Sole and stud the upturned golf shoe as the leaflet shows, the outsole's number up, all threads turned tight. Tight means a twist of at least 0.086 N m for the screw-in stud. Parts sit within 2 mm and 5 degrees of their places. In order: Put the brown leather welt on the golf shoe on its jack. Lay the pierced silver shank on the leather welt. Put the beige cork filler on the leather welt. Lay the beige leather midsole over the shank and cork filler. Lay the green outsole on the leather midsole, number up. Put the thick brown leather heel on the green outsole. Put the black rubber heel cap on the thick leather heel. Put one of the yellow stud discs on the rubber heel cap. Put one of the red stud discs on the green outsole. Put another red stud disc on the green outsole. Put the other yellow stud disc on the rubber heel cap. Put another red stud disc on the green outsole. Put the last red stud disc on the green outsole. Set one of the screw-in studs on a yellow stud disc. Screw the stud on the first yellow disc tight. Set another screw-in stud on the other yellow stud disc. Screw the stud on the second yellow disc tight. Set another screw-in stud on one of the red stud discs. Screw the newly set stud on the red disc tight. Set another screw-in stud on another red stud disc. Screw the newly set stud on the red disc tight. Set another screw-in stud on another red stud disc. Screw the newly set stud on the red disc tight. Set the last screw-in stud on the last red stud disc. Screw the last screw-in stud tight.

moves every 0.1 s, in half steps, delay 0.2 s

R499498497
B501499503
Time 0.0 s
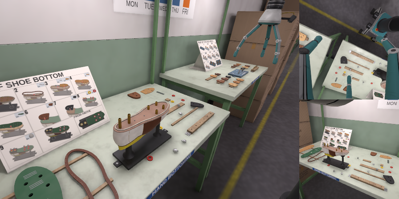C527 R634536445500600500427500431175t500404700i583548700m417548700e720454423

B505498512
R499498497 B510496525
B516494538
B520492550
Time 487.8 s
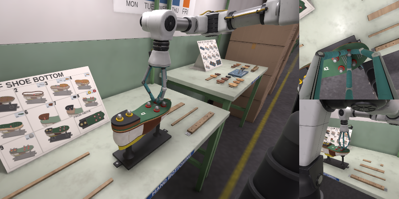C527 R513577397500600500598500479011t500489699i510506699m489506699e577503458

R501496496500638500500
R501496496500638500500e504512499
R501496496500638500500
R501496496502638501500
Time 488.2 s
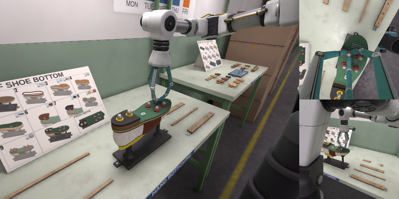C527 R513577397500600500552500415011t500488699i510506699m489506699e578507457

R501496496502638501500
R501496496500632500500t500509498i488495496m511493496
R501496496500598500500t500503499i496498498m504497498
R501496496500554500500t500499500i501500500m499500500
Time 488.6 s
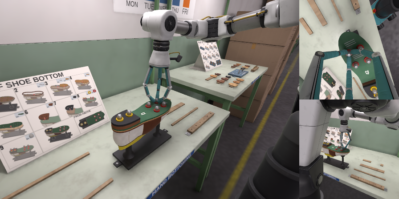C527 R513577396500600500474500403011t500488699i510506699m489506699e578509457

Rt500499500i501501500m499501500
Rt500498500i502501500m499501500
Rt500498500i502502500m498501500
R501498498
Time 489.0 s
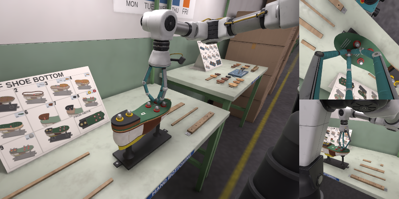C527 R513577396500600500444500417015t500486699i512507699m487507700e578512456

Ri502501500
R501498498500496500500t500499500
R501498498500460500500
R501498498500416500500
R501498498500380500500
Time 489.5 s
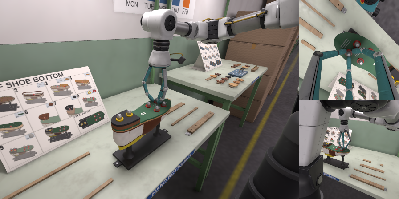C527 R513577396500600500445500416019t500484699i514508699m486508700e578512456

R501498496500368500500m500501500
R501498496500364500500
R501498498500362500500
R501498498500362500500
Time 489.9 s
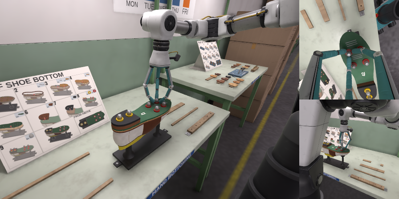C527 R513577396500600500509500400020t500484699i514508699m486508700e578509457

R501498498500362500500
R501498496500364500500
R501498496500362500500
R501498496500362500500e500478506
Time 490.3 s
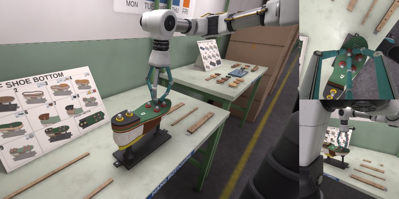C527 R513577396500600500578500438020t500484699i514508699m486509700e577506457

R501498498500362500500
R501496498500364500500
R501498498500364500500
R501498498499362502500
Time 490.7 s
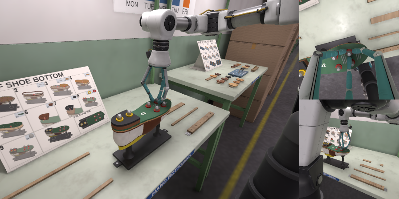C527 R513577396501600500599499514020t500484699i514508699m486509700e576503458

R503498497500362500500
R503498497500362500500
R501498496500362500500
R499498496500362500500
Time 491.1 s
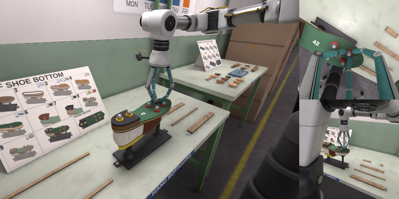C527 R513577397500600500558500581020t500484699i514508699m486509700e576500458

R501498498500362500500
R501498498500362500500
R501498498500362500500
R501496498500364500500
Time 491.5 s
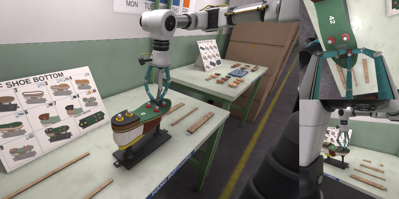C527 R513577396500600500481500598020t500484699i514508699m486509700e576498458

R501496496500364500500
R501498496500362500500
R501498496501366498500t500502500i498499500m502498500
R501498498500404500500t500505500i496498500m504497500
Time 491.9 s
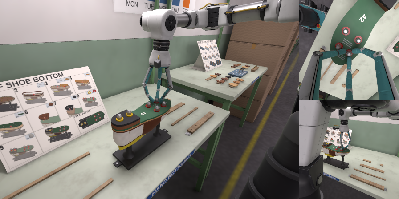C527 R513577396500600500416500554020t500484699i514508699m486509700e576496459

R501498498500448500500i496498500m504497500
Rt500505500i496498500m505497500
Rt500502499i497498499m503498499
Rt500508497i489493495m511494495
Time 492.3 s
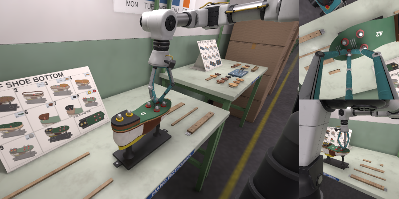C527 R513577396500600500400500505013t500487700i512507700m488507700e576495459

Rt500513494i482489491m519490491
Rt500516494i479488490m522488490
Rm521488491
R501496496500504500500e501492503
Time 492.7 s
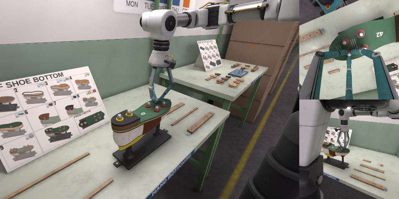C527 R513577397500600500400500504010t500489699i511506699m490506699e576495459

R501496496500538500500
R501496496500578500500
R501498496500610500500
R501498496500622500500
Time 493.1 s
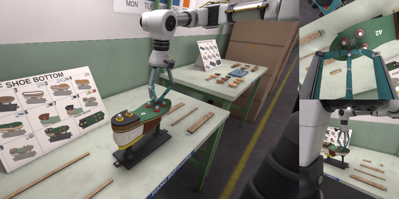C527 R513577397500600500401500515010t500489699i511506699m490506699e575494459

R501498496500624500500
R501496498500626500500
R501496498500626500500
R501496498500626500500
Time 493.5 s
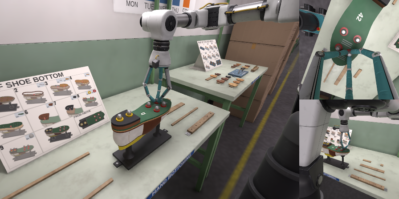C527 R513577396500600500441500581010t500489699i511506699m490506699e576496459

R501498498500626500500
R501496498500626500500
R501496498500626500500i478490491
R501496496500626500500
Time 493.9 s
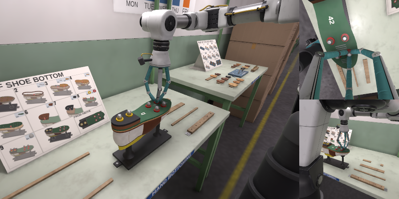C527 R513577396500600500502500600010t500489699i511505699m490506699e576498459

R501496496500626500500
R503496497500626500500e504506501
R503496497500626500500
R503496497502624501500
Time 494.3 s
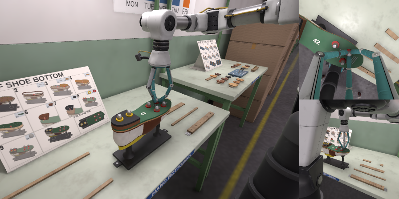C527 R513577396500600500569500572010t500489699i511506699m490506699e576501458

R503496497502614501500
R503496497500602500500
R503496497500594500500
R503496499500590500500i477491491m519487491
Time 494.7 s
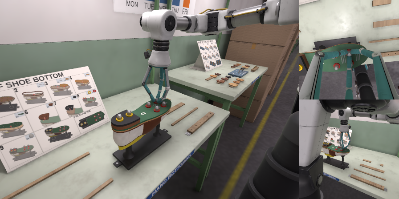C527 R513577396500600500600500503010t500489699i511505699m490506699e577502458

R503496497500588500500
R503498497500588500500
R503498499500588500500i477492490m518484490
R503496499500588500500i477493491m516482491
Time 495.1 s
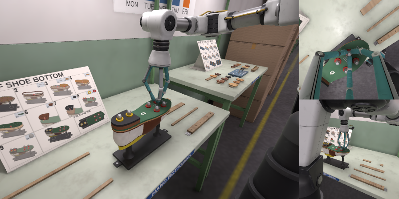C527 R513577396500600500591500458011t500489699i511504699m491508699e577504458

R501498498502588501500m515479491
R501496496502586501500i477495491m513477491
R501498496502564501500i477497491m512474490
Ri476499491m510471490
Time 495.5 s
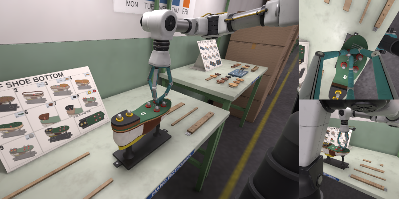C527 R513577397500600500558500419011t500488699i511502699m494512699e578506458

Ri477501492
R499496497
hold
Rt501513495i485497494m510479492
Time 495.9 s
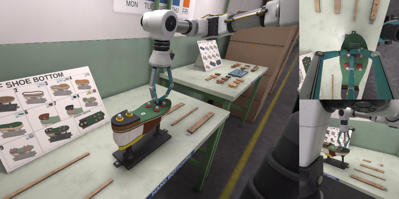C527 R513577396500600500540500408011t500488699i509503698m495513699e578507457

Rt500505498i494498498m503492498
Rt500499500i501499500m499500500
Rt500499500i502499500m498501500
Rt500498500i502500500m497501500
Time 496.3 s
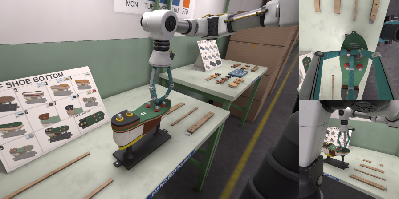C527 R513577396500600500539500408012t500487699i509505699m495513699e577507457

Rt500498500m497501500
Rt500496500i502501499m496502500
Rt500498500i502501499
hold
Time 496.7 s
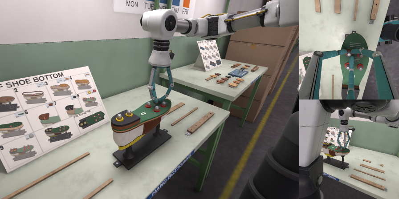C527 R513577396500600500539500408017t500485699i512506699m492514699e577507457

Ri502501500m497499500
Rt500499500i502502501m496496500
Rm496495500
Rm497496500
hold
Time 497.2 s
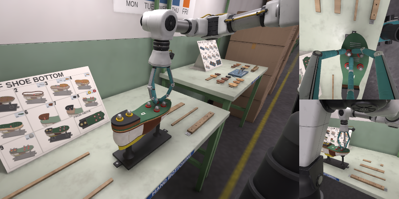C527 R513577396500600500539500408022t500483699i514508698m488514699e577507457

hold
R501498496500460500500m499500500
R501498496500418500500
R501498498500384500500
